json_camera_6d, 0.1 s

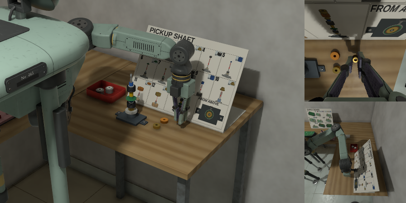R 97 53 1787, -1 88 48, 83 27 -49, 12. Base. Camera 953, 1 -88 -48
{"arm": {"position": [0.097, 0.053, 1.787], "rotation": [0.558, -0.395, 0.730, 0.830, 0.274, -0.486], "gripper": 0.012}, "base": [0.000, 0.000, 0.000]}

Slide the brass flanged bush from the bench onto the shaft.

{"arm": {"position": [0.089, 0.010, 1.768], "rotation": [0.558, -0.395, 0.730, 0.830, 0.276, -0.485], "gripper": 0.000}, "base": [0.000, 0.000, 0.000]}
